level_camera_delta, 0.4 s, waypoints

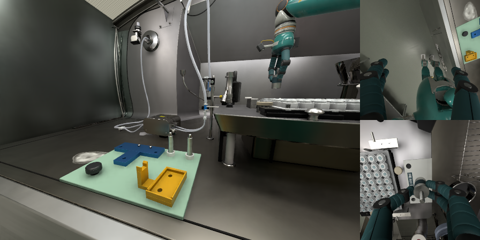R 384 -67 495, 0 100 -1, 32 1 95, 20, tips 0 -18 144, 12 19 146, -12 18 146. L -338 -157 -22, 0 100 0, 71 0 71, 126, tips 0 75 145, 12 -74 147, -12 -74 147. Base. Head -45 12. Camera 1092, 0 21 98, 100 0 0

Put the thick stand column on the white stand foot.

R530510526500468500486t500525487i500477491m500479492 L500500500500500500500 B500500500
